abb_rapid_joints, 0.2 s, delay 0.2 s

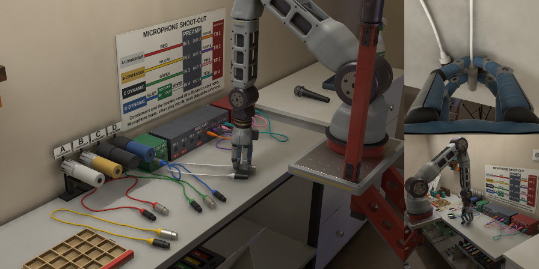R joints -1 50 131 0 0 69, 577 8 27, -1 0 -100, 37 -93 0, 2, tips 19 -8 146, 18 10 146, -18 16 146, -18 -14 146. Torso joints 549. Base. Camera -308 1359 866, 56 -72 -41, -79 -62 0
MoveAbsJ [-1.2,49.6,131.0,-0.3,-0.2,69.5], vmax, fine, tool0;
g_MoveTo 1.7;
Set_thumb [18.6,-8.1,146.3];
Set_index [18.4,9.6,146.4];
Set_middle [-18.4,16.1,145.8];
Set_ring [-18.4,-14.0,146.1];
Set_torso [549.2];
Set_base [0.0,0.0,0.0];

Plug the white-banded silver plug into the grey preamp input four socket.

MoveAbsJ [-0.7,41.1,132.2,-0.4,6.9,61.9], vmax, fine, tool0;
g_MoveTo 0.0;
Set_thumb [18.5,14.3,133.7];
Set_index [18.4,-22.9,126.7];
Set_middle [-18.4,-15.9,129.0];
Set_ring [-18.4,18.3,128.3];
